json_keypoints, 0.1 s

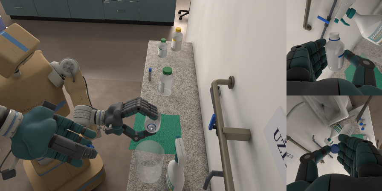R 700 36 1227, 39 60 -70, -86 -5 -51, 22, tips 0 -25 178, 43 23 183, 14 23 183, -14 23 183, -43 23 183. L 653 316 1085, 67 74 -5, 31 -34 -89, 54, tips 0 44 180, 43 -36 183, 14 -36 183, -14 -36 183, -43 -36 183. Camera 1040 -38 1735, -55 45 -70, 64 77 0
{"right": {"points": [653.5, -36.2, 1311.1, 717.8, 37.0, 1238.0, 681.9, 35.0, 1216.4], "thumb": [0.0, -24.5, 178.4], "index": [42.7, 23.2, 182.6], "middle": [14.2, 23.2, 182.6], "ring": [-14.2, 23.3, 182.6], "little": [-42.7, 23.2, 182.6]}, "left": {"points": [573.3, 226.3, 1091.2, 664.7, 303.0, 1051.8, 641.8, 328.2, 1117.8], "thumb": [0.0, 44.4, 179.6], "index": [42.7, -35.7, 183.0], "middle": [14.2, -35.7, 183.0], "ring": [-14.2, -35.7, 183.0], "little": [-42.7, -35.7, 183.0]}}

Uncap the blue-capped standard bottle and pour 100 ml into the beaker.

{"right": {"points": [653.3, -36.3, 1310.8, 711.3, 36.5, 1233.9, 688.1, 35.2, 1220.0], "thumb": [0.0, -5.5, 171.4], "index": [42.7, 15.2, 180.4], "middle": [14.2, 14.0, 179.4], "ring": [-14.2, 14.1, 179.4], "little": [-42.7, 15.2, 180.4]}, "left": {"points": [573.2, 226.3, 1091.2, 662.1, 305.6, 1058.1, 644.0, 325.7, 1111.2], "thumb": [0.0, 17.3, 172.8], "index": [42.7, -23.9, 180.4], "middle": [14.2, -24.0, 180.4], "ring": [-14.2, -24.0, 180.4], "little": [-42.7, -23.9, 180.4]}}
